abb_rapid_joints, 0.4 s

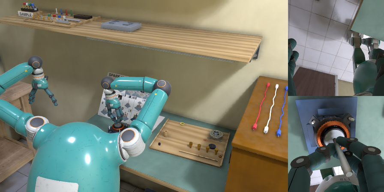R joints 138 52 -81 113 -63 96 17, 382 -62 986, -3 -17 -98, -28 -94 17, 0, tips 0 -7 145, 12 8 147, -12 0 144. L joints 128 109 -56 121 -51 115 -37, 320 341 1095, 0 0 -100, 0 -100 0, 126, tips 0 75 145, 12 -74 147, -12 -74 147. Torso joints 376. Camera -834 -500 1815, 86 20 -46, 22 -98 0
T_ROB_R: MoveAbsJ [138.1,51.6,-80.8,113.5,-62.8,96.3,17.3], vmax, fine, tool0;
T_ROB_R: g_MoveTo 0.0;
T_ROB_R: Set_thumb [0.0,-6.9,144.9];
T_ROB_R: Set_index [11.5,8.0,147.2];
T_ROB_R: Set_middle [-11.5,0.3,144.2];
T_ROB_L: MoveAbsJ [127.5,108.9,-56.4,121.4,-51.2,115.5,-37.2], vmax, fine, tool0;
T_ROB_L: g_MoveTo 126.1;
T_ROB_L: Set_thumb [0.0,75.1,145.4];
T_ROB_L: Set_index [11.5,-74.0,146.6];
T_ROB_L: Set_middle [-11.5,-74.0,146.6];
Set_torso [375.7];

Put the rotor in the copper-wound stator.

T_ROB_R: MoveAbsJ [137.2,51.4,-81.2,114.2,-63.8,95.5,17.7], vmax, fine, tool0;
T_ROB_R: Set_thumb [0.0,5.7,138.9];
T_ROB_R: Set_index [11.5,-8.8,138.5];
T_ROB_R: Set_middle [-11.5,-4.8,141.7];
